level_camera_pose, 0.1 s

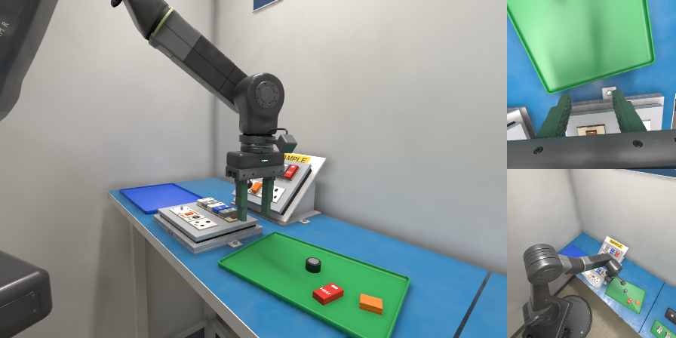R 8 174 498, 0 100 0, -79 0 -62, 50. Camera 248, 1 17 98, 100 -4 0
R502543374500600500421500438050

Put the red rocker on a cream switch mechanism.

R512543361500600500420500440050
